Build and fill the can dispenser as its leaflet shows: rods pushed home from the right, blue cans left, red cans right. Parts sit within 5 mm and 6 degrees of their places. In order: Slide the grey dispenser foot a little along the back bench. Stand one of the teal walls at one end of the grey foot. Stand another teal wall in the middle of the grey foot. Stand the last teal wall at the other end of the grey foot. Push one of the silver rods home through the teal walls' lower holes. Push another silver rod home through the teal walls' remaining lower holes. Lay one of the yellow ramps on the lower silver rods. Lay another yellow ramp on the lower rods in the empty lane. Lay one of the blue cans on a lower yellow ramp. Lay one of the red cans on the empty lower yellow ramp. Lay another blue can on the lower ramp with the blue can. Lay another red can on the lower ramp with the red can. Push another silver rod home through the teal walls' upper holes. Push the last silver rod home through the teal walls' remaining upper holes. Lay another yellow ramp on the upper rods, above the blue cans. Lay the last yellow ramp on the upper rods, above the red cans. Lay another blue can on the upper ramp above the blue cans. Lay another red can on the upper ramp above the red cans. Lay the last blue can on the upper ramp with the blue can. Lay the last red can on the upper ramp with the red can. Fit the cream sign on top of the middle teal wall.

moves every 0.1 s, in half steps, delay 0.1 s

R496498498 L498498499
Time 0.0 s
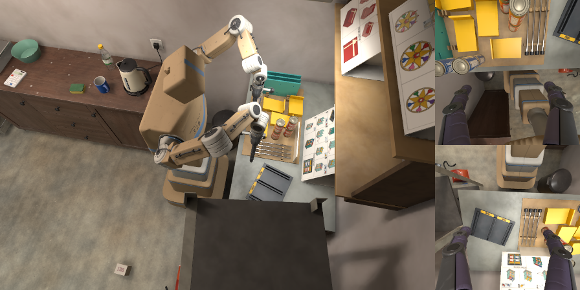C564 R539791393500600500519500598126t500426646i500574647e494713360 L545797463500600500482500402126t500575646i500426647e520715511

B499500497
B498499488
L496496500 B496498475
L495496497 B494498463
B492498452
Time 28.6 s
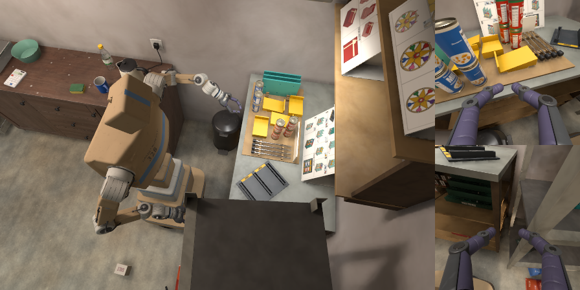C564 R467878323585552497500494400040t500471646i500528647e358823304 L525844485579554471462505408013t500515646i500485647e416812519

B500500540
B500500528
B500500518
B501501507
B508506501
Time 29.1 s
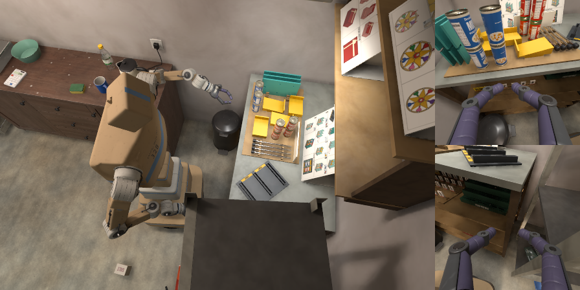C564 R476878333585552508513494401040t500471646i500528647e371823300 L512844501582554482475505403013t500515646i500485647e400812521

B520515499
B531524499
B537529499
L503502504500500500500 B536529500
L498498499 B528522500
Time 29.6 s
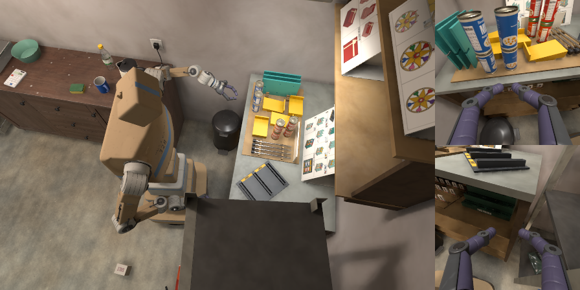C564 R488878341585552509513494401040t500471646i500528647e383823308 L524844510582554482475505403013t500515646i500485647e412812530

B517513500
hold
hold
hold
hold
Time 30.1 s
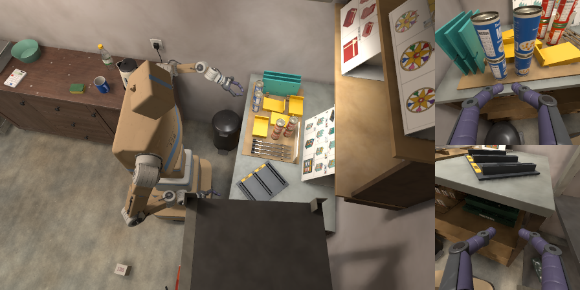C564 R495878347585552509513494401040t500471646i500528647e390822314 L531844515582554482475506403013t500515646i500485647e419812535

hold
hold
hold
L501498516499498493500
L509500536498494486500
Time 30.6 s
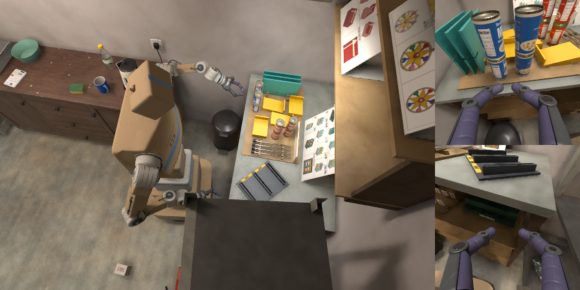C564 R496878348585552509513494401040t500471646i500528647e390823314 L532844516582554482475506403013t500515646i500485647e419812535

L520506555496494480500
L531510563497496479500
L548512569498498481500
L561512566496500489500
L571510560496500496500
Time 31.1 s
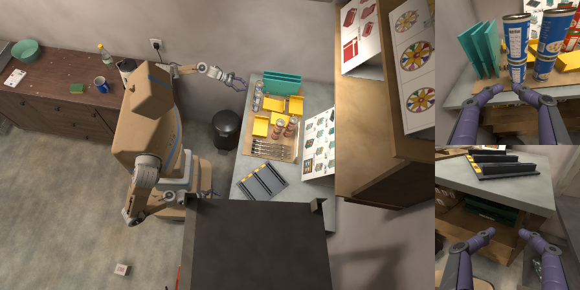C564 R496878347585552509513494401040t500471646i500528647e390823314 L539846530590541484479507402013t500515646i500485647e421815533

L570506553495498497500
L551498537493496492500
L526492520491496487500
L507492508491496487500
L501494503494496490500
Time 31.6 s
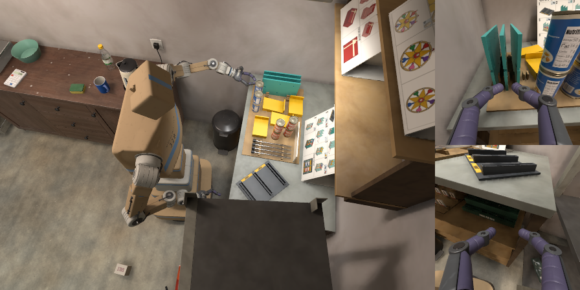C564 R496878348585552509513494401040t500471646i500528647e390823314 L554848542593532482481502402013t500515646i500485647e439812533

hold
hold
hold
L516502495501500498500
L533508492
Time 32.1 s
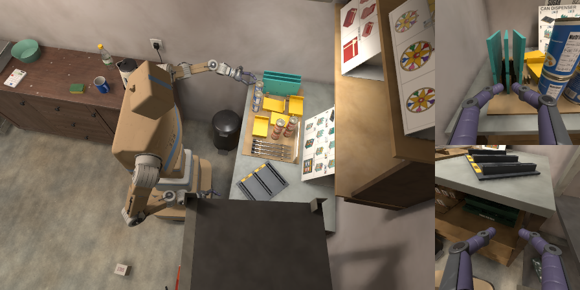C564 R496878347585552509513494401040t500471646i500528647e390823314 L555847542594528483482500402013t500515646i500485647e439813532

L544510488
L544512488
L536508491
L526504493
L521502495
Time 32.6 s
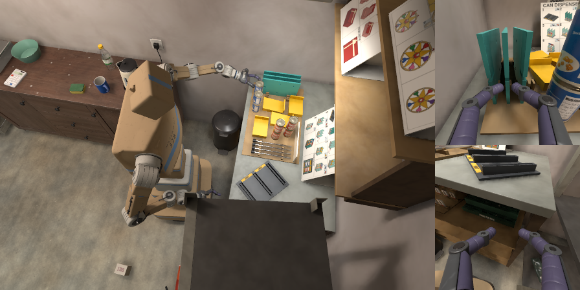C564 R496878347585552509513494401040t500471646i500528647e390823314 L565851540595527483482500402013t500515646i500485647e452810528

L518500496
L511498496
hold
Lt500501501i500497501
hold
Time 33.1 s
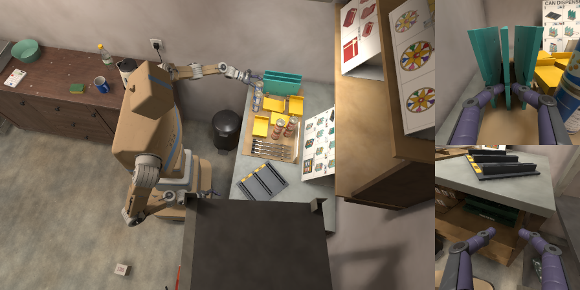C564 R496878348585552509513494401040t500471646i500528647e390823314 L569852540595527483482500402011t500515646i500487646e458808526

Lt500496501i500503501
Lt500495500
Lt500494500i500504501
Lt500498500i500501500
Lt500492496i500513494
Lt500485492i500524487
Lt500479488i500531481
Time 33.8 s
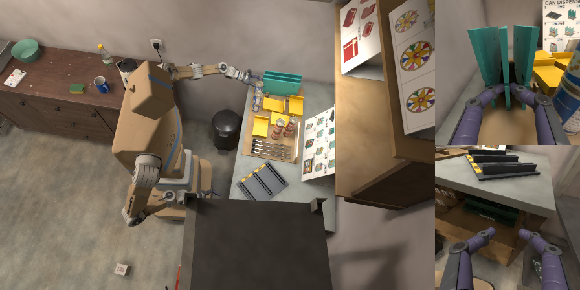C564 R496878348585552509513494401040t500471646i500528647e390823314 L569852540595527483482500402003t500510646i500490647e458808526

Lt500480489
L498492499t500483491i500527485
L498476499t500489495i500518491
L496454498t500492497i500514494
L496440498t500490496i500516493
L496432498t500491496i500515494
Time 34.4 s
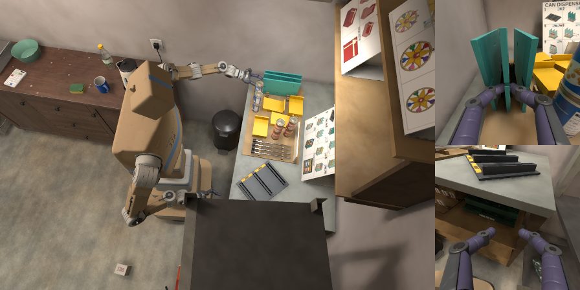C564 R496878348585552509513494401040t500471646i500528647e390823314 L569848540595527483482500402002t500510646i500490646e455809528

L497424496t500490495i500516492
L497424496499502497500t500487494i500519490
L498424499t500485493i500522488
L498422499t500483492i500525487e494482521
L496432498t500481490i500527484e495482520
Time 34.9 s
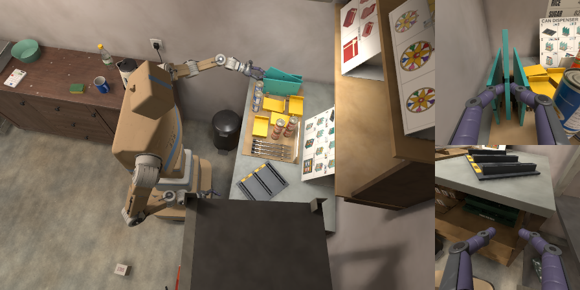C564 R496878348585552509513494401040t500471646i500528647e390823314 L569830540595527483482500402002t500510646i500491646e451808532

L497446496t500480489i500530482e498486513
L499448497499500497500e502488510
L498452499
L496450498
L497450496
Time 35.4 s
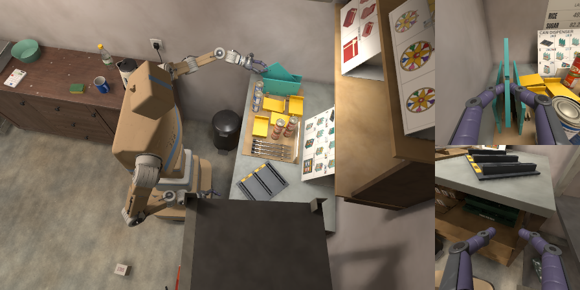C564 R496878348585552509513494401040t500471646i500528647e390823314 L569816540595526483482500402001t500509645i500491646e450804536

L497442496499502497500
L498432499
L496420498501500498500
L496404498501500498500
L496406498
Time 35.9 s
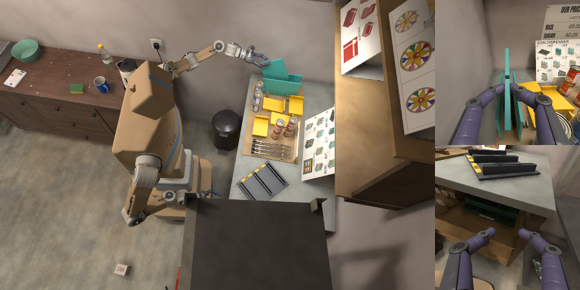C564 R496878348585552509513494401040t500471646i500528647e390823314 L569800540595525482482500402001t500509645i500491646e452799539

L497414496499500497500
L499432497
L498454499
L496474498
hold
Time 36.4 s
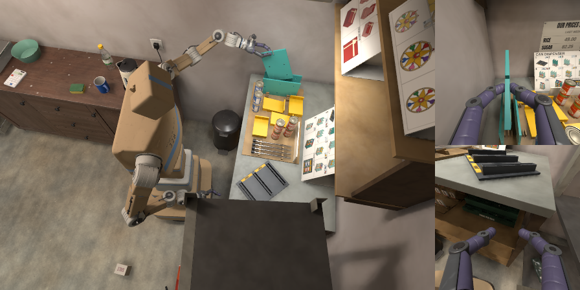C564 R496878347585552509513494401040t500471646i500528647e390823314 L569782540595524482482500402001t500509645i500491646e456790541

L497494496
hold
hold
R498492499e499494506 L496490498e500494500
R498482499e494486513 L496480498e502486496
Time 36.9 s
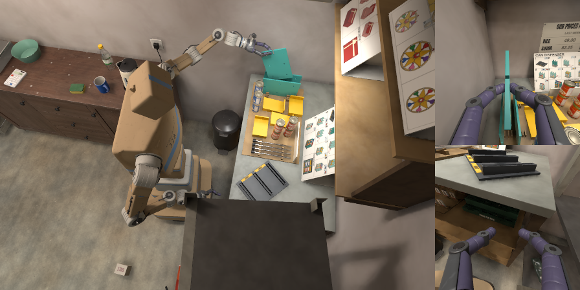C564 R496878348585552509513494401040t500471646i500528647e390823314 L569781540595524482482500402001t500509645i500491646e456790541

R498472499e491476518 L496468498501500498500e504476496
R498462499e491468518 L497458496e505468494
R499452497e492460516 L498448499e507460495
R499444497e491458513 L498442499e510454494
R498448499e492458512 L497446496e509456496
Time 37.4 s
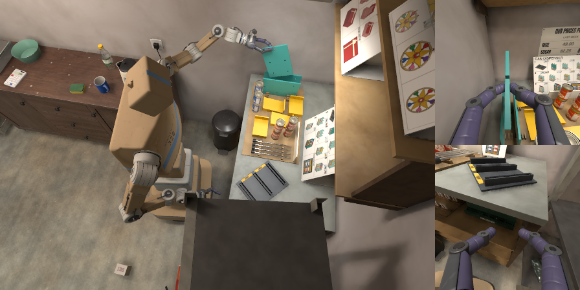C564 R496870348585552508513494401040t500471646i500528647e388816318 L569772540595524482482500402001t500509645i500491646e457783540

R496452498e495458511 L497450496e504458496
R498458499e497460510 L497454496e504460497
R499456497e497460510 L496452498e504458497
R499454497e498460508 L496450498e504458497
R498456499e498460508 L497454496e504460497
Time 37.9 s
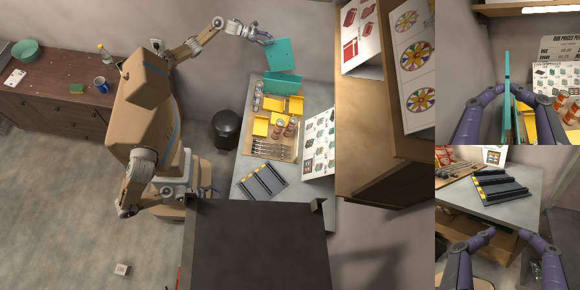C564 R496857347585552508513494401040t500471646i500528647e386805320 L569760540595524482482500402001t500509645i500491646e458771539

R496456498e498460508 L497456496e504460497
R496458498e498460508 L496456498e502460496
R498456499e497458510 L496452498e504458497
R498456499e499460511 L497452496e504458496
R497456496e498460508 L497452496e504460496
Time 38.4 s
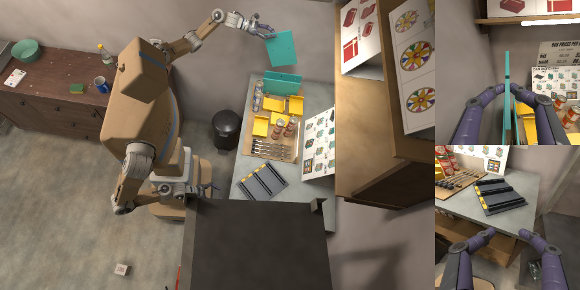C564 R496846348585552509513494401040t500471646i500528647e385794322 L569749540595524482482500402001t500509645i500491646e458761539

R497458496e498460508 L497456496e504460497
R498456499e499460511 L497454496e504458497
R498456499e499460511 L496454498e504458497
R499456497e499460511 L496452498e504458497
R499456497e499460511 L496454498e504460497
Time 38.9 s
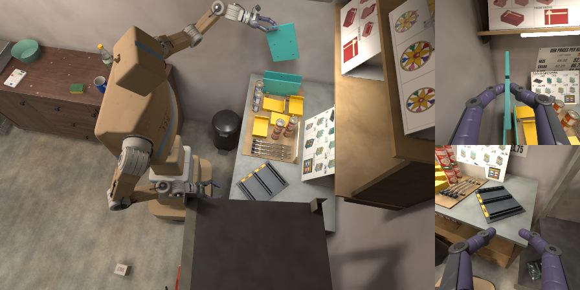C564 R496835348585552509513494401040t500471646i500528647e384783325 L569738540595524482482500402001t500509645i500491646e459750538

R498458499e498460513 L497456496e504462496
R496464498e500460513 L497462496e501466494
R497476496e500470513 L495474497e500474496
Re500486513 L495484497e502488496
R498494499 L497492496
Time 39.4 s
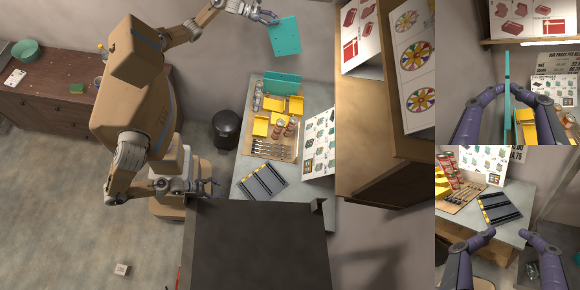C564 R496826347585552509514494401040t500471646i500528647e383772328 L569729540595524482482500402001t500509645i500491646e459740537

hold
hold
hold
B500500498
B496497491
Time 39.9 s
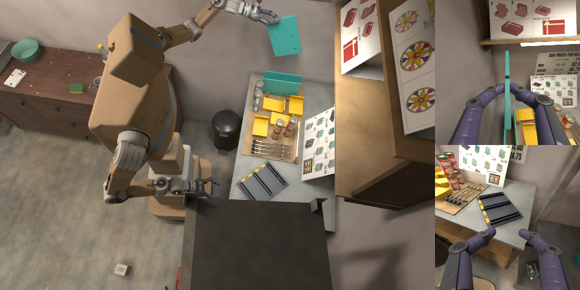C564 R496825348585552509513494401040t500471646i500528647e383772329 L569729540595524482482500402001t500509645i500491646e460740537

B491492478
B485487464
B479483451
B474479440
B471477432
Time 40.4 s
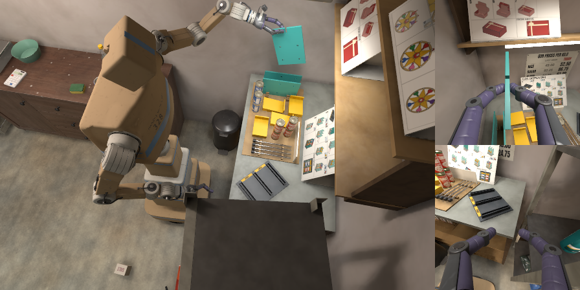C564 R483825335585552500503494400040t500471646i500528647e368772327 L575729519593524473472500404001t500509645i500491646e465740527

B468475425
B467474423
B467474422
B468476426
B471478433
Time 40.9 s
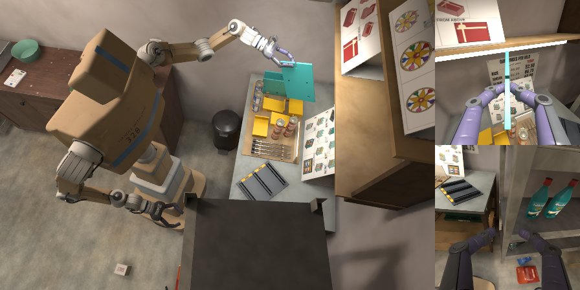C564 R443825309582552478477494403040t500471646i500528647e331772332 L580728462583524449448500415001t500509645i500491646e476740499

B476480443
B481484455
B486488467
B493494483
hold
